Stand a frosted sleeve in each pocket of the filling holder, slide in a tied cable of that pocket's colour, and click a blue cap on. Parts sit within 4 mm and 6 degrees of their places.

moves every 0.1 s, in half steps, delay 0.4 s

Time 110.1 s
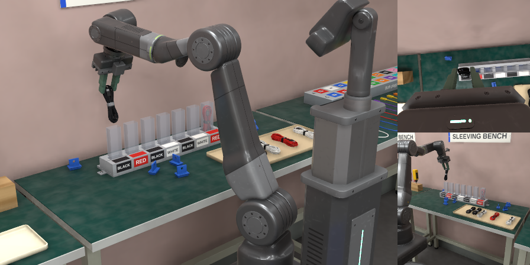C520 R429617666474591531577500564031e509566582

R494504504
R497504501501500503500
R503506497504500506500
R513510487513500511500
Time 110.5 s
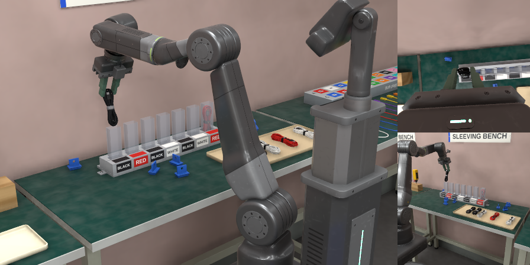C520 R428621668473591531577501564031e508567583

R520518477520500515500
R521532475523500518500
R518548479521500518500
R511560485515500513500
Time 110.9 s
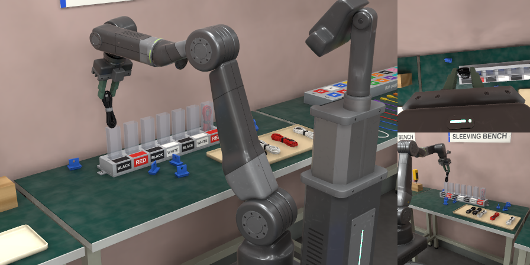C520 R428623668470590533577502564031e511565581

R508562490510500508500
R505556497505500504500
R503544499
R502528501
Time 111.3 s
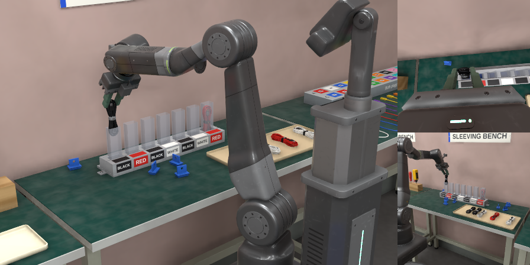C520 R432631663460579546577502564031e519562574

R501514498
R503504499
hold
hold
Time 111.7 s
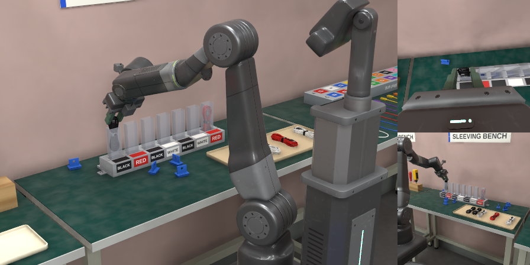C520 R432643663458576549577502564031e518563575

hold
R501500498500500500511
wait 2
R502498501
hold
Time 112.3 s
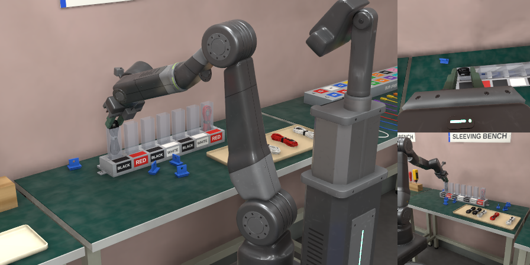C520 R432644662458577549577502564031e517563575

hold
hold
hold
hold
